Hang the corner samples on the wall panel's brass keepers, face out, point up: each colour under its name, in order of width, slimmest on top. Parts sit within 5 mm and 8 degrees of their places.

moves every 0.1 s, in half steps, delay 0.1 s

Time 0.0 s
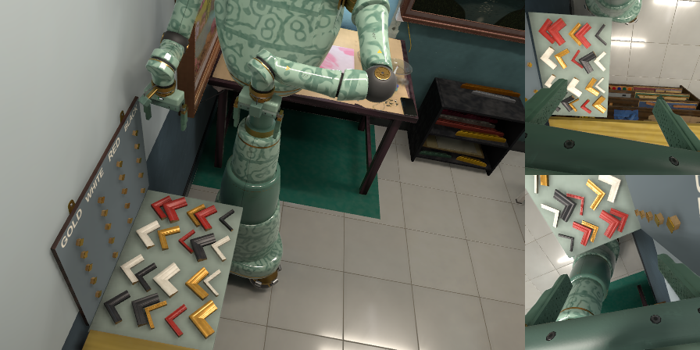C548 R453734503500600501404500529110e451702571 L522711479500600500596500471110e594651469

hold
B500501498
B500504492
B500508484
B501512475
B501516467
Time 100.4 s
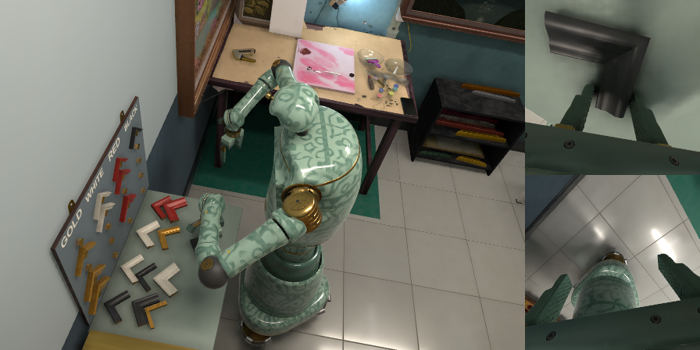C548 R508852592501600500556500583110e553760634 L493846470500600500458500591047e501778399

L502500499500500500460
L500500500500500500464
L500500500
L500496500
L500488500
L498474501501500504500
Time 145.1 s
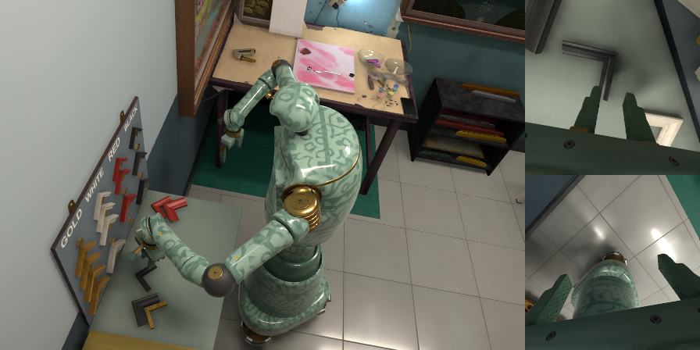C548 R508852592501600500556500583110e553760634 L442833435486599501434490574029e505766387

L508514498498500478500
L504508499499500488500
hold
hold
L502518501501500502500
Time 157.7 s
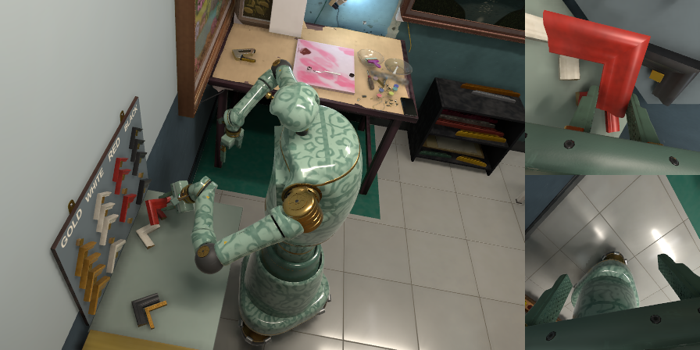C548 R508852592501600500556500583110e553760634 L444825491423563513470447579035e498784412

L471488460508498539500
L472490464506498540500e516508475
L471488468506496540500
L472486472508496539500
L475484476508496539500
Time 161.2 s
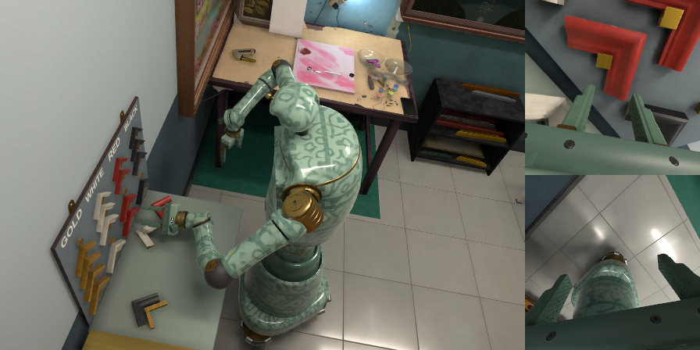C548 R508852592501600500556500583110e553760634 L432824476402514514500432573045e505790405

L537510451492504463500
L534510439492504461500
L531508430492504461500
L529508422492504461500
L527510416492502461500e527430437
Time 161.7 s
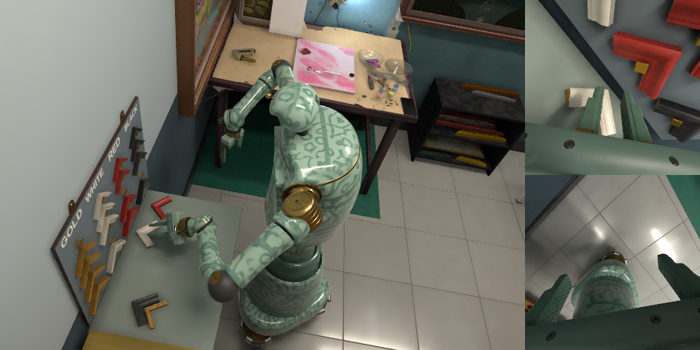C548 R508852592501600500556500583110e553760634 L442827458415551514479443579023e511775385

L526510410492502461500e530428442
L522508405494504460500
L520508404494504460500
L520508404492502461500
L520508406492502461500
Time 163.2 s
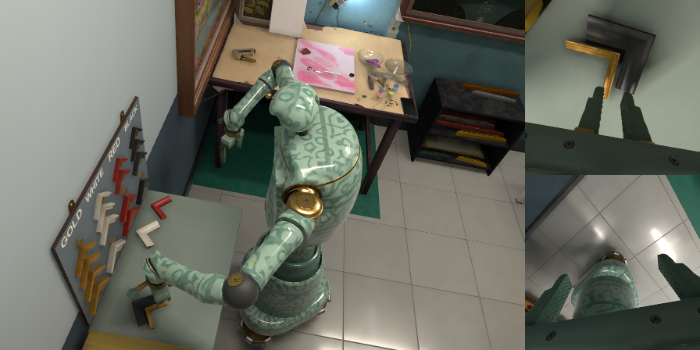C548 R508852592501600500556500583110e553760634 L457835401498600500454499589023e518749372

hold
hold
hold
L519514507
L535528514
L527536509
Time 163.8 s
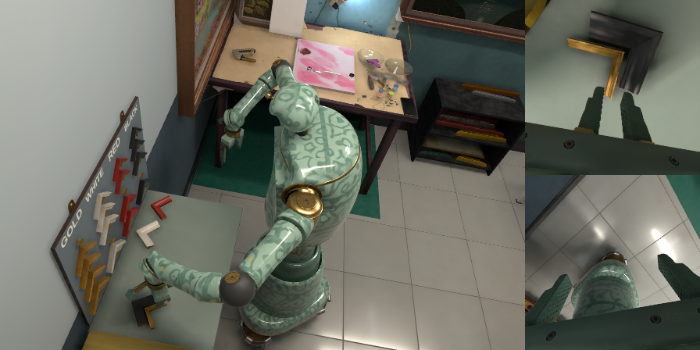C548 R508852592501600500556500583110e553760634 L460838402500600500455500589023e518751372

L509538502
L502532499
L500522500
L500510500
hold
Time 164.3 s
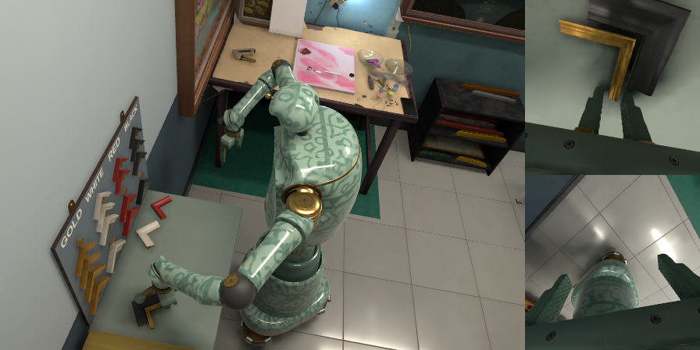C548 R508852592501600500556500583110e553760634 L462846403500600500455500589023e517754373

hold
L500500500
L502502499498500501477
hold
hold
L500500500
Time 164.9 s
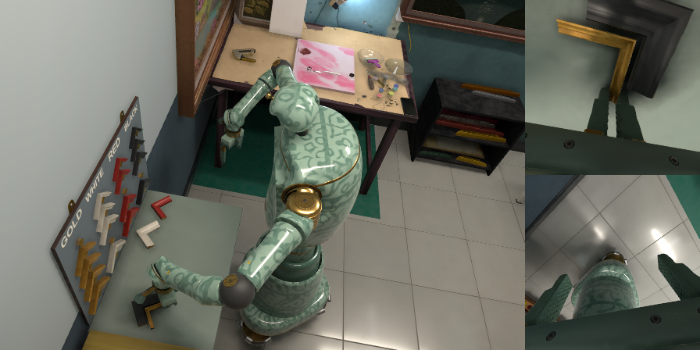C548 R508852592501600500556500583110e553760634 L462846403500600499455501589010e517754373

L500498500
L500492500
L500482500
L498468501502500506500
L492456502504500514500
L486446504507498525500
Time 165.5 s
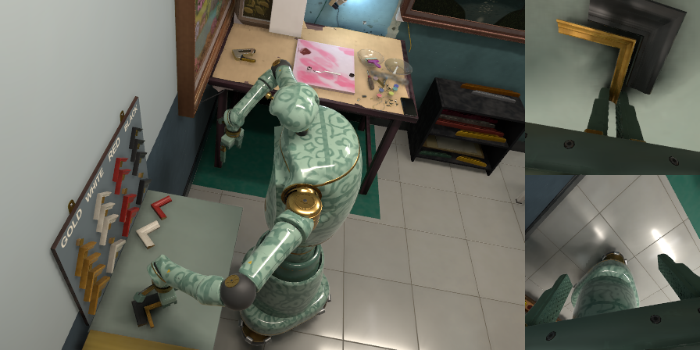C548 R508852592501600500556500583110e553760634 L462842403497600500455499589010e520752371

L480440503509496533500
L476432504508496537500
L472426505508498537500
L468418504508498539500
L464414505510496539500
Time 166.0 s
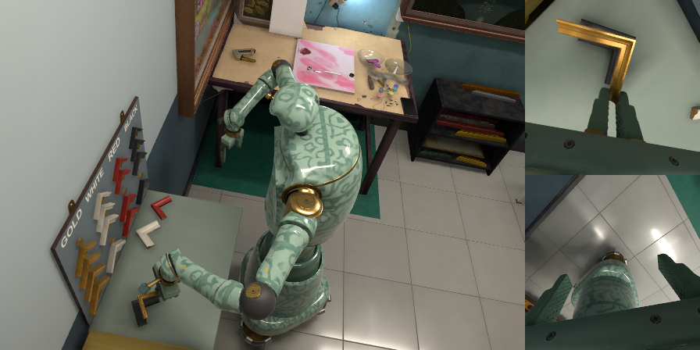C548 R508852592501600500556500583110e553760634 L456824404466594507456478587010e534749364

L462410504510496537500
L460406504508496537500
L458402505508496539500
L456400505508496539500e523488492
L455402504508496539500e515488496
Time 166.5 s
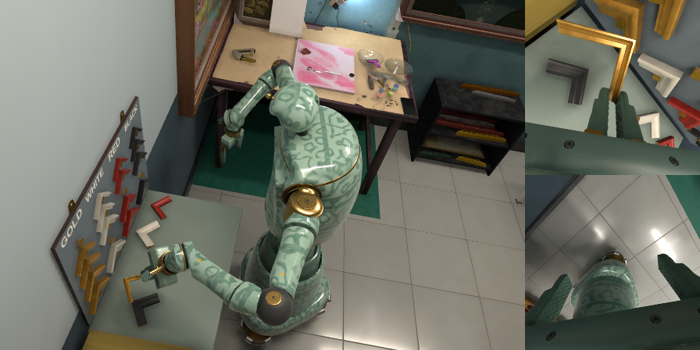C548 R508852592501600500556500583110e553760634 L446802405439578512463459584010e541747361

L456402505510498539500
L458404505510498537500
L457406503508496537500
L459412503508496539500
L461416502508496539500
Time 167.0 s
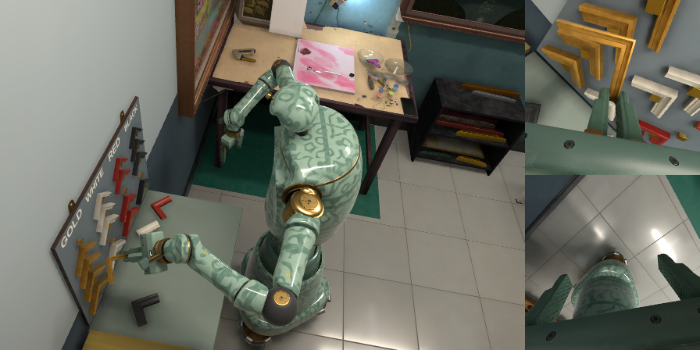C548 R508852592501600500556500583110e553760634 L434776407416552515478442579010e543745361

L464422503508496539500
L466428503508496539500
L468438502508496539500
L471448499508496537500
L477464500508498531500
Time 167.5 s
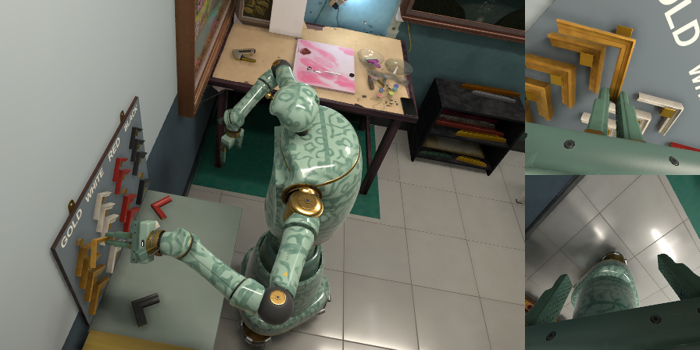C548 R508852592501600500556500583110e553760634 L424755408402515514501431573010e539747362

L482480503506498523500
L490490501502498514500
hold
hold
hold
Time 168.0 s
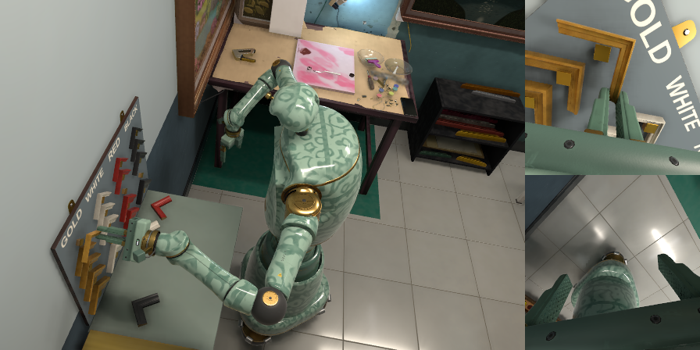C548 R508852592501600500556500583110e553760634 L420751408401500514510430571010e537749363

L480504501502500499500
L461506500504500499500
L459504501e466498513
L469502502e472494512
L484504502
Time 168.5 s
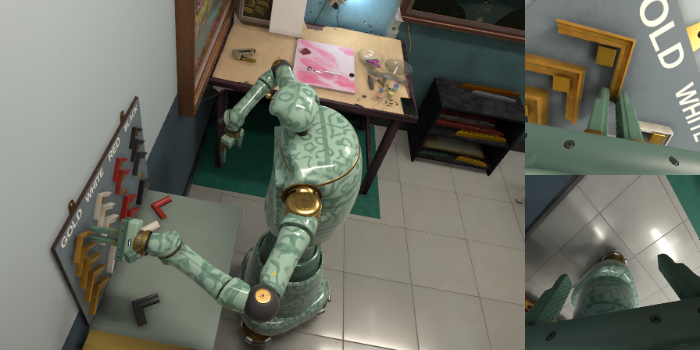C548 R508852592501600500556500583110e553760634 L414752408401500514509428569010e532750365

L496510501
L496514501
L498514501
hold
hold
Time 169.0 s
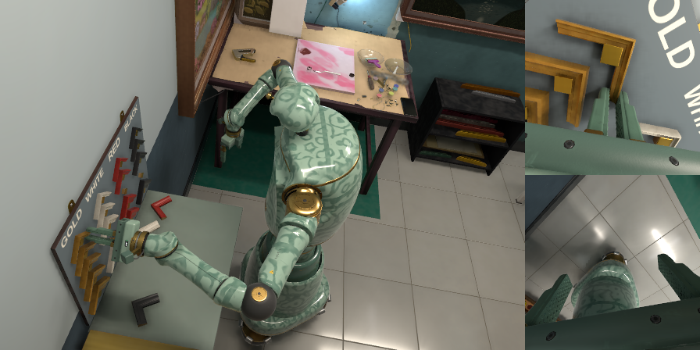C548 R508852592501600500556500583110e553760634 L413754408401500514509429569010e530750365

hold
L498502501500500500510
L500502500
L502498499
L506496500
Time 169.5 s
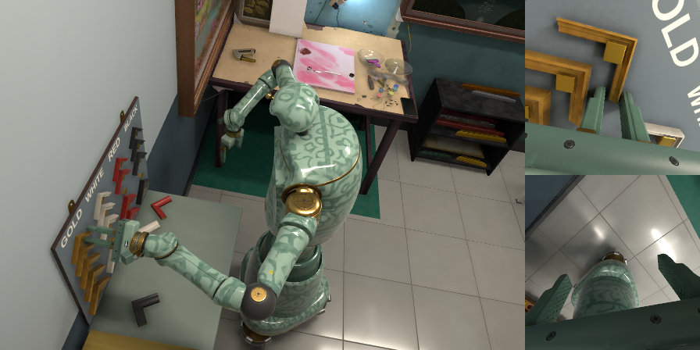C548 R508852592501600500556500583110e553760634 L412755408401500514509429569020e530750365

L512498499
L520500497499500498500
L532500496498500494500
L545502496496502486500
L548514495493502475500
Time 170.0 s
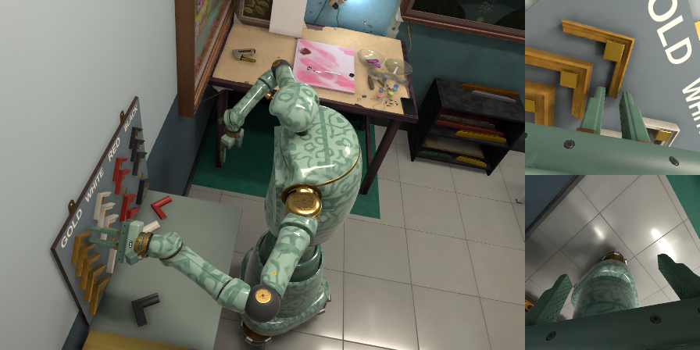C548 R508852592501600500556500583110e553760634 L418755408401503514507429570020e536749363

L547526496493504467520
L543540497492506463500
L541552499492506461500
L539564500490506461500
L537572500490506461500
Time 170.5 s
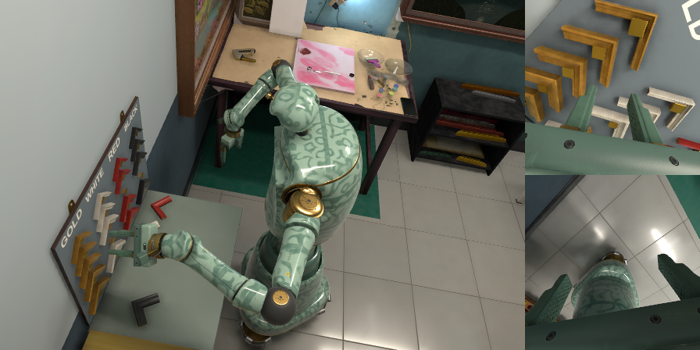C548 R508852592501600500556500583110e553760634 L429764406407534516489435575040e543745361

L533578501490504461500
L531584500492504461500
L529590501492504461500
L527594499492504461500
L527596499490504461500e471494508
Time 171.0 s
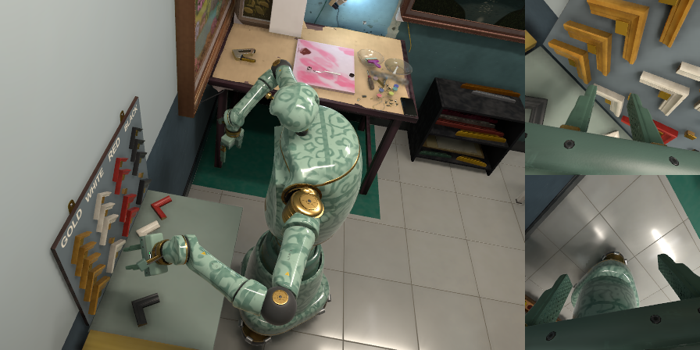C548 R508852592501600500556500583110e553760634 L438787406426565515471449581040e540745362

L525592500490504463500
L523592500492504463500
L523592500492504461500
L523588500490506461500
L523582500490506463500
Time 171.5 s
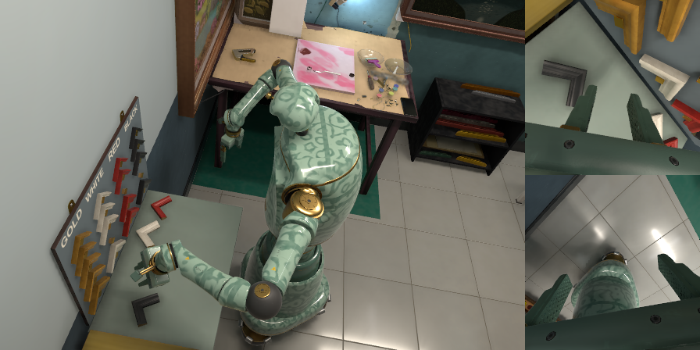C548 R508852592501600500556500583110e553760634 L444812406453588510460469586040e529746366

L522576498490504463500
L522570498490504461500
L522560498492504461500
L520550497492504463500
L514538498492504471500e453504535
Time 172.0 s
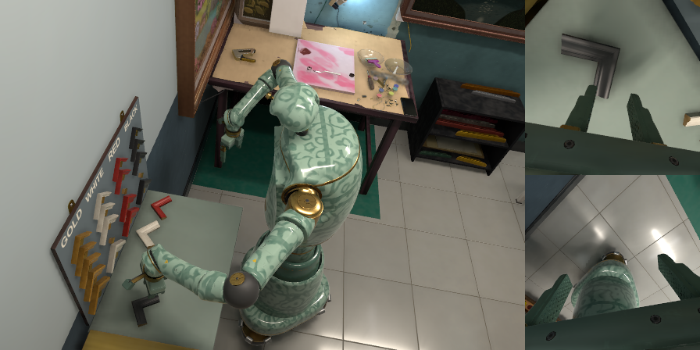C548 R508852592501600500556500583110e553760634 L450831406487599504457491590040e515749374

L508526500494502479500
L504512499
L502504499499500496500
hold
hold
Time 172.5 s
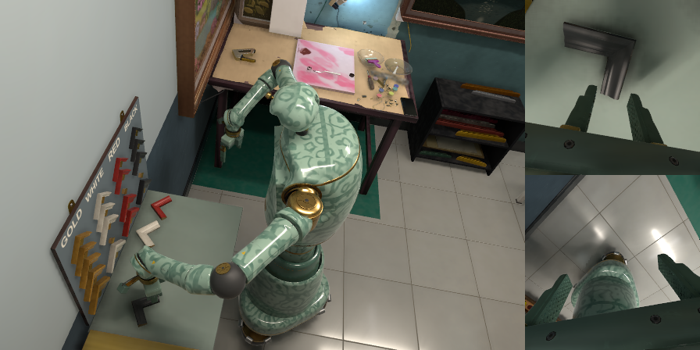C548 R508852592501600500556500583110e553760634 L451836405500600501457500590040e511749378

L502514499
L501530498499498502500
L501540498
L500538500
L500530500
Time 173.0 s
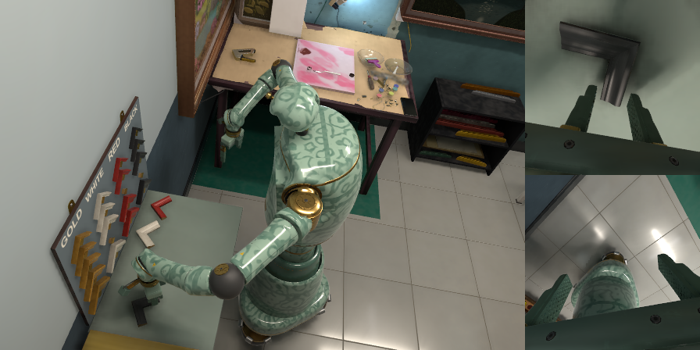C548 R508852592501600500556500583110e553760634 L451842405500600500457500590040e510753379

L502520499
L502510499
hold
hold
L500498500500500500460
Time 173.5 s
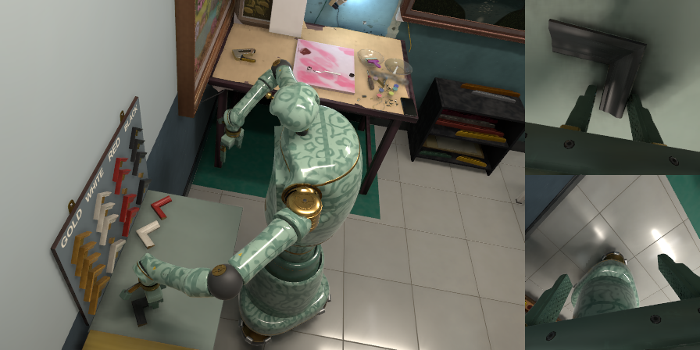C548 R508852592501600500556500583110e553760634 L452846405500600500457500590040e509755380

hold
hold
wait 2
L500492500
L500482500
L499466502502500506500
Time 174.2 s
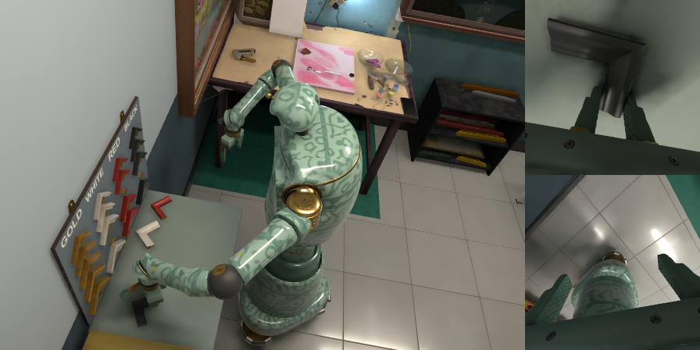C548 R508852592501600500556500583110e553760634 L451845405500600500457500590028e509754379

L498456509504500514500
L494450524505498526500
L491450544507496533500e529476476
L487450568510496537500
L487452584510496537500
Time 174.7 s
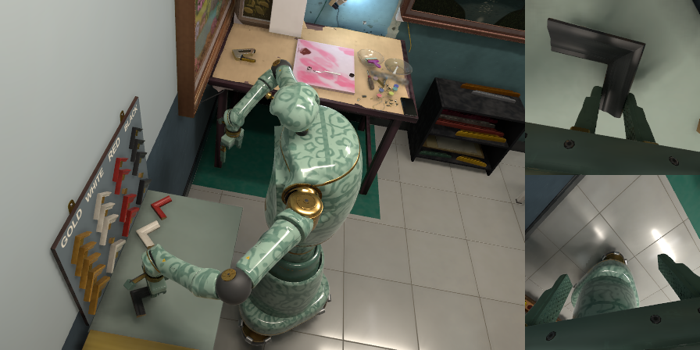C548 R508852592501600500556500583110e553760634 L450835410483598503456490589028e515749374

L486454597510496537500
L487456605510496539500
L487460607510496539500
L487462607510496539500
L487466607510496537500
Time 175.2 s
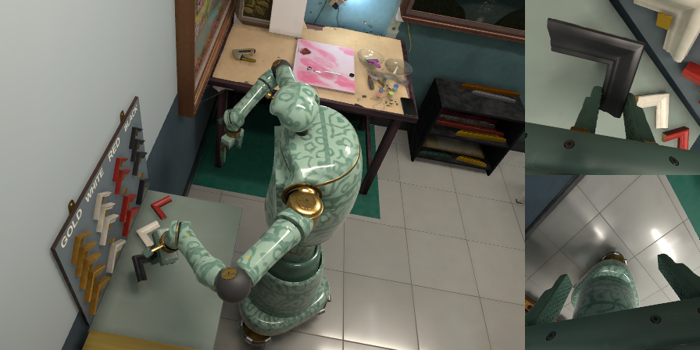C548 R508852592501600500556500583110e553760634 L446822439447584511462465586028e512750377

L485466607508496539500
L485466607508496539500
L486466609510496539500e446540570
L488466609510496539500e448542578
L487466607510496539500e455548587
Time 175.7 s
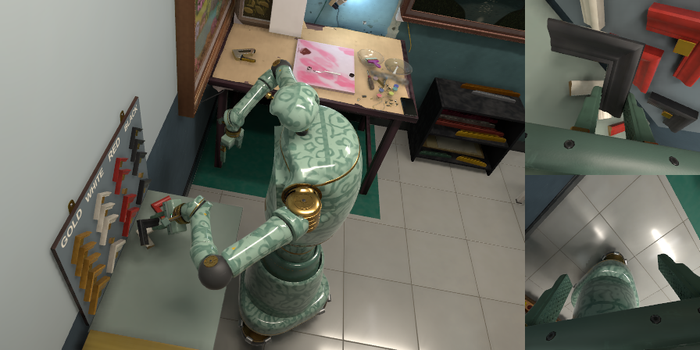C548 R508852592501600500556500583110e553760634 L443814465424563514473448581028e501758390

L487466605510496539500e463552593
L485466607510496539500e468552599
L485468605508496537500e476550604
L484466602508496537500e484542604
L483466591508496539500e491534598
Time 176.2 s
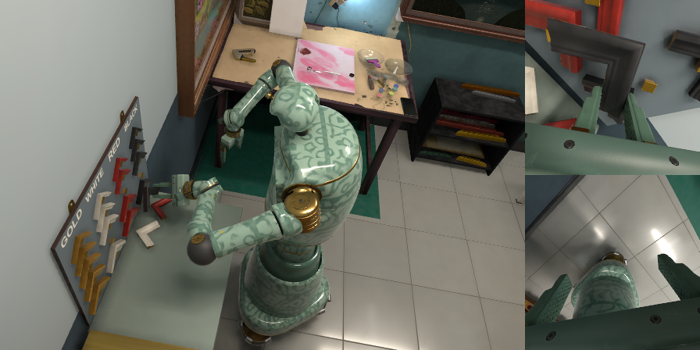C548 R508852592501600500556500583110e553760634 L439804497405528515492434575028e490773421

L483470577508496537500e496526586
L483480552506498530500
L484490527506498521500
L490496509503498512500
L496498501
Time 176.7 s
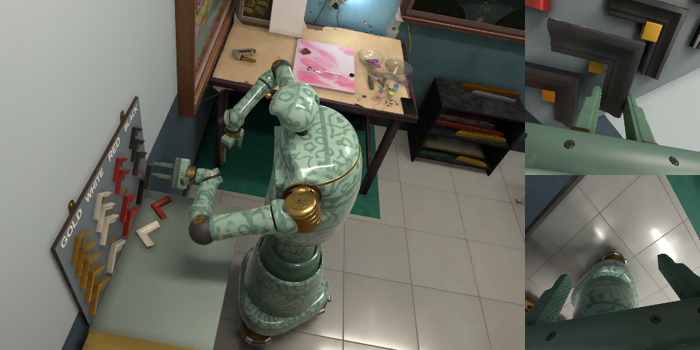C548 R508852592501600500556500583110e553760634 L435798513401501513509429570028e490778435

hold
hold
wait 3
L499502498
hold
hold
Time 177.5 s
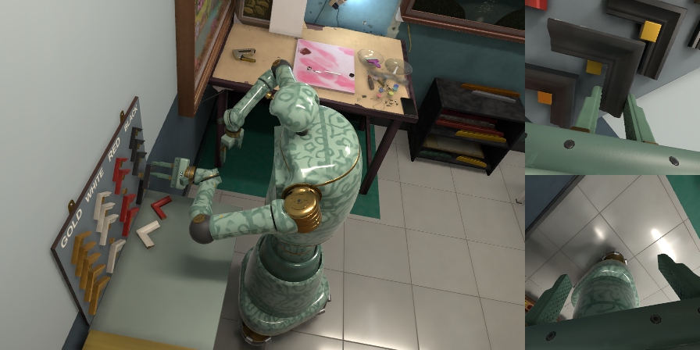C548 R508852592501600500556500583110e553760634 L434799512401500513509429570028e490778435

hold
L480500501
L462500504501500502500
L460500506
L470500504
